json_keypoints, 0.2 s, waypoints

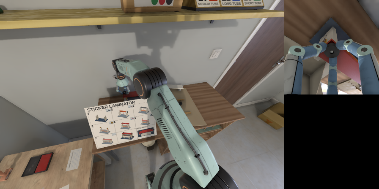R 632 179 153, -1 0 -100, 14 -99 0, 24, tips 0 -19 145, 19 7 145, -16 13 145. Base. Camera 47 188 715, 67 -19 -72, -27 -96 0
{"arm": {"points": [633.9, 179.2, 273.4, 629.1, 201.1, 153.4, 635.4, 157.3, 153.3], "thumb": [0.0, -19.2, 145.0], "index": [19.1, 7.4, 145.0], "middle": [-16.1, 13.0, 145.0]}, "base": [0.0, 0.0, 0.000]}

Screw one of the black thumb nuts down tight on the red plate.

{"arm": {"points": [634.3, 180.2, 273.5, 630.7, 194.8, 153.5, 634.7, 165.7, 153.5], "thumb": [0.0, -6.1, 138.9], "index": [-2.9, 3.4, 134.0], "middle": [0.3, -4.1, 133.6]}, "base": [-0.1, -0.1, 0.000]}
